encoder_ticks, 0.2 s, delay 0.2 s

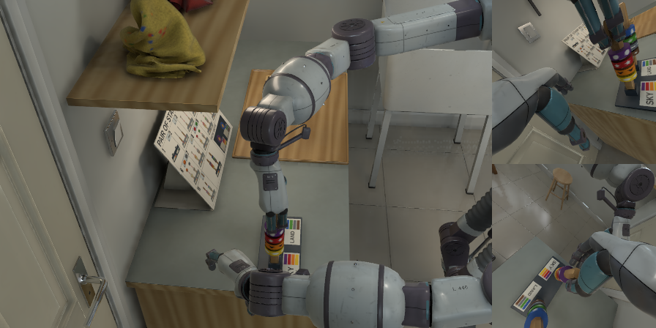R joints 98 -10 -84 57 89 -78 -33, 680 325 240, 5 -33 -94, -15 93 -34, 37, tips 22 30 153, 34 87 155, 9 87 155. L joints 64 64 -55 74 119 -48 -61, 765 486 145, 17 -18 -97, -67 70 -25, 119, tips 22 14 152, 30 -130 154, 6 -130 154. Torso joints 527. Base. Camera 601 1229 1225, 12 -73 -67, -99 -12 -4
3159,1939,1097,2702,3056,1165,1669,37,22,30,153,34,87,155,9,87,155,2781,2777,1422,2889,3397,1502,1353,119,22,14,152,30,-130,154,6,-130,154,527,0,0,2048

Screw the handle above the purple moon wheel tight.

3159,1938,1097,2702,3055,1165,1671,16,22,39,153,34,78,155,9,77,155,2781,2777,1422,2888,3397,1502,1353,119,22,14,152,30,-130,154,6,-130,154,527,0,0,2048
